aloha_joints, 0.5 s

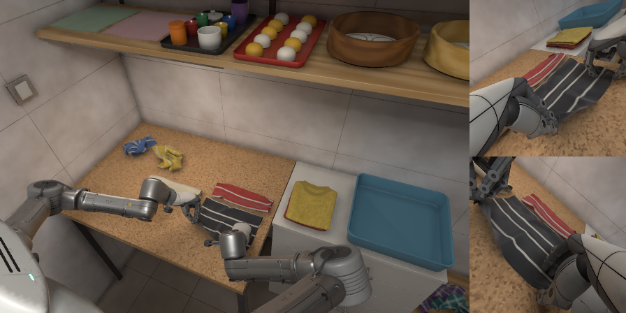R joints 70 48 -109 118 15 -62 109, 568 -107 816, 1 0 -100, 99 16 1, 32, tips 14 24 134, 25 72 135, 7 72 135, -11 44 71. L joints 47 50 -70 115 39 -51 61, 586 90 849, -14 -20 -97, -90 43 4, 0, tips 16 -39 137, 24 -47 133, 9 -53 136, -11 -46 60. Torso joints 748. Base. Camera 83 -368 1806, 64 33 -69, 41 -91 -5
[0.818, 0.879, -1.219, 2.007, 0.681, -0.886, 1.063, 0.00, 0.016, -0.039, 0.137, 0.024, -0.047, 0.133, 0.009, -0.053, 0.136, -0.011, -0.046, 0.060, 1.219, 0.842, -1.898, 2.058, 0.260, -1.080, 1.899, 0.31, 0.014, 0.024, 0.134, 0.025, 0.072, 0.135, 0.007, 0.072, 0.135, -0.011, 0.044, 0.071, 0.748, 0.000, 0.000, 0.000]

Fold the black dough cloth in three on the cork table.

[0.819, 0.878, -1.219, 2.004, 0.683, -0.885, 1.061, 0.00, 0.020, -0.065, 0.127, 0.023, -0.043, 0.131, 0.006, -0.043, 0.131, -0.011, -0.046, 0.060, 1.218, 0.832, -1.893, 2.032, 0.266, -1.066, 1.891, 0.14, 0.016, 0.034, 0.134, 0.025, 0.064, 0.135, 0.007, 0.062, 0.135, -0.011, 0.044, 0.071, 0.748, 0.000, 0.000, 0.000]
